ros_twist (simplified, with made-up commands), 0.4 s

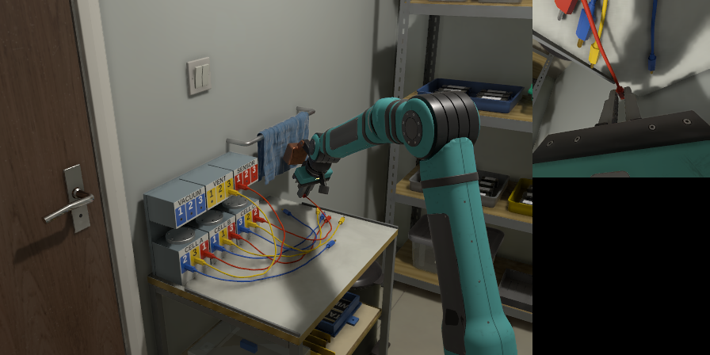R 896 -264 58, 53 -8 -84, 15 99 0, 12. Base. Camera -283 763 769, 74 -55 -39, -61 -79 -2

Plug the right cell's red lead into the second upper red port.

twist: {linear: {x: -0.140, y: 0.078, z: 0.146}, angular: {x: 0.00, y: -0.01, z: 0.28}}
gripper: {position: 0.000}
cmd_vel: {linear: {x: 0.000, y: 0.000}, angular: {z: 0.000}}
